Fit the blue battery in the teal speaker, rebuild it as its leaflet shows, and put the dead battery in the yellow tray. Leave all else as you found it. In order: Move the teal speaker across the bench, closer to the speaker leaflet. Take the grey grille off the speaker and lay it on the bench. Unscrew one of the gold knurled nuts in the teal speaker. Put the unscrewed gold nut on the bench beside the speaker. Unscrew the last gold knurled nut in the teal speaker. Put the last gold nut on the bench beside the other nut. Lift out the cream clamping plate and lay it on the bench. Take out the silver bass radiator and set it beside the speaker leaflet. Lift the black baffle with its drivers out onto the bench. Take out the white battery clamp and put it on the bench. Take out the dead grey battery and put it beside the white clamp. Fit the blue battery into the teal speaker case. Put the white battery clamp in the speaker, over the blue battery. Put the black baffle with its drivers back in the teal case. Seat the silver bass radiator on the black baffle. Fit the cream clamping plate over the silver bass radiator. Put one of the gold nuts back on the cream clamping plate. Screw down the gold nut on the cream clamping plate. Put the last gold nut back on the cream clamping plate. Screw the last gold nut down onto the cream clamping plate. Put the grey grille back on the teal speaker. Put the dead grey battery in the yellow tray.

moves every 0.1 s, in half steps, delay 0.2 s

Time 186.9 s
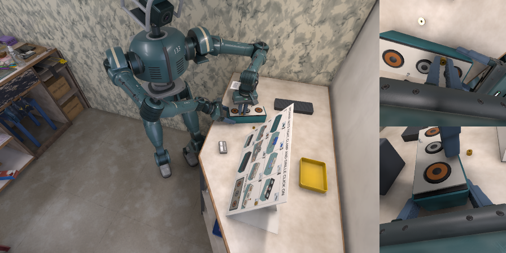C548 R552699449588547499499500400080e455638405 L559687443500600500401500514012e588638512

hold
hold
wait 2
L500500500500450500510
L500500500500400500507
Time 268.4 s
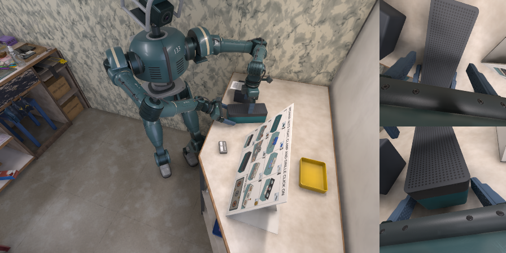C548 R550697450588548499499500400105e453635403 L568676449500600500499500400100e588637520

R466428499 L500432500e506470483
R475422500 L500450500e504474487
R486420500 L499474501e502488493
R493424498
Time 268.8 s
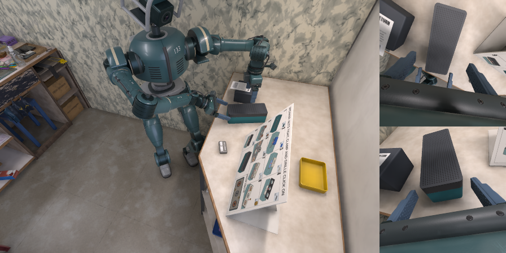C548 R541681450588548499499500400105e449623399 L568658449500600500499500400100e589631516

R497440500
R500458500
R500478500
hold
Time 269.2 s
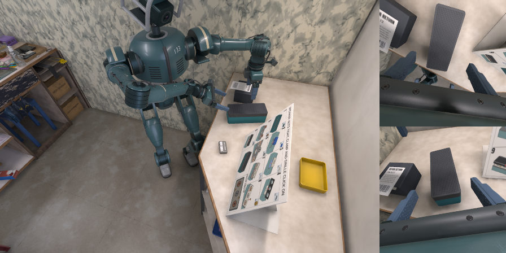C548 R540669450588548499499500400105e446611399 L567657449500600500499500400100e589631516

hold
R500498497500504503460
R500488483500518508460
R498480463501534516460
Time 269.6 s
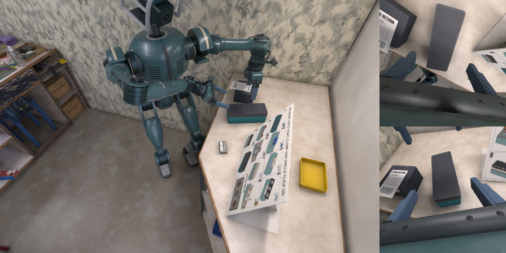C548 R540667450588548499499500400105e446609399 L568657449500600500499500400100e589631516

R490496429507556527461
R483518399511572534500
R481532388516580537500
R478538391521584536500
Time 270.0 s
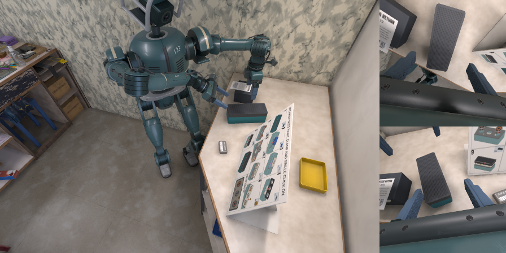C548 R539666438575561474467501406073e450600404 L567657449500600500499500400100e589631516

R476542395528586532500
R476546401533586526500
R479552409536584520500
R482554420535578513500
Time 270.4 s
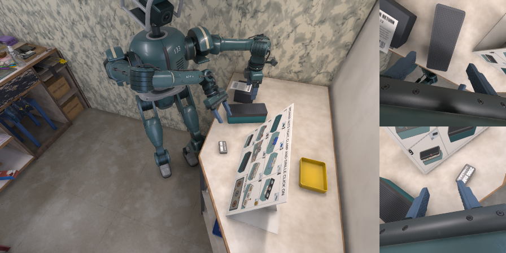C548 R534675412526585454413501451056e454606406 L568657449500600500499500400100e589631516

R487554446530564508500
R492546472521548505500
R497526489510526502500
R499508496
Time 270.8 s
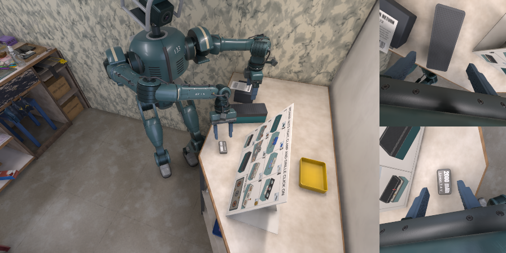C548 R531686400501595468400500495056e458618406 L567657449500600500499500400100e589631516

hold
R500500500
R500502500
R503512500
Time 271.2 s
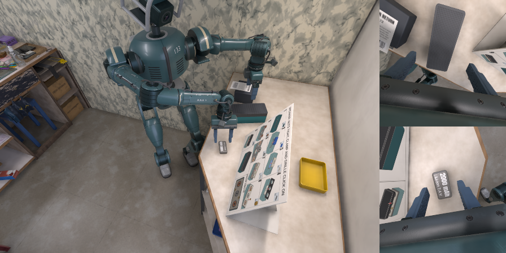C548 R530688399499595470400499502056e458619406 L567657449500600500499500400100e589631516

R504526501
R504536501
R504540501
R503534500e504514504
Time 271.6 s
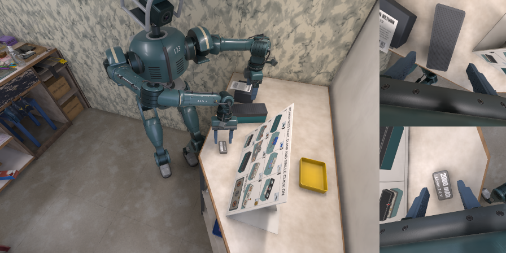C548 R531692399499595470400499502056e459622407 L568657449500600500499500400100e589631516

R500526500501500499489e506508503
R500514500
hold
R500502500
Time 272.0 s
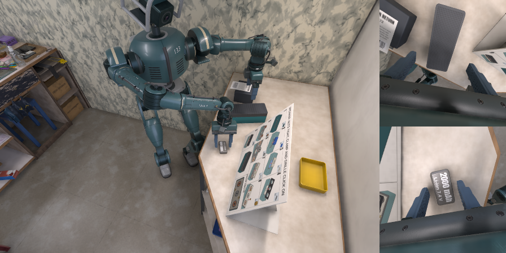C548 R531699399499596471400500502047e460625408 L568657449500600500499500400100e589631515

R500500500500500500487
R500500500
R500502500
hold
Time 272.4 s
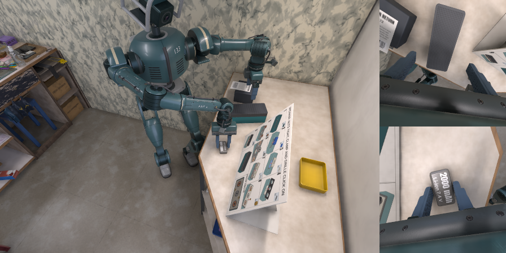C548 R531699399499596471400500502038e460625408 L568657449500600500499500400100e589631515

R500502500500500500494
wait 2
R499474499
R494442497
R483410491500502500500
R472394485500506500500
